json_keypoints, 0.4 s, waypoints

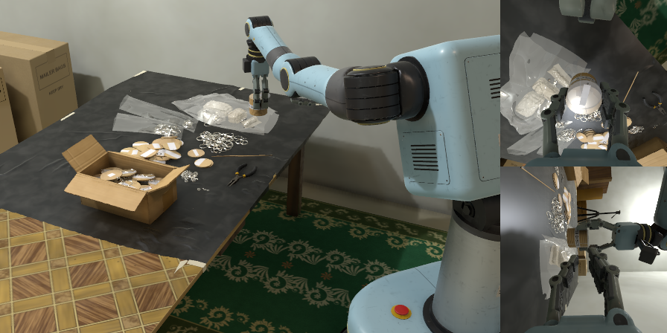R 765 105 539, 23 97 -6, 4 5 100, 19. L 784 215 526, -1 0 -100, -98 18 1, 53. Camera -774 849 1269, 81 -32 -50, -36 -93 1
{"right": {"points": [737.0, -11.3, 545.7, 764.0, 104.2, 519.2, 765.4, 106.2, 558.2]}, "left": {"points": [784.7, 214.7, 645.9, 747.6, 221.0, 526.2, 819.6, 208.1, 525.6]}}

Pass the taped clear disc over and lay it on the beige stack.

{"right": {"points": [727.9, -47.3, 546.1, 754.8, 68.2, 513.0, 756.8, 70.4, 567.9]}, "left": {"points": [780.7, 310.2, 665.4, 744.6, 309.4, 545.8, 814.3, 310.4, 545.1]}}
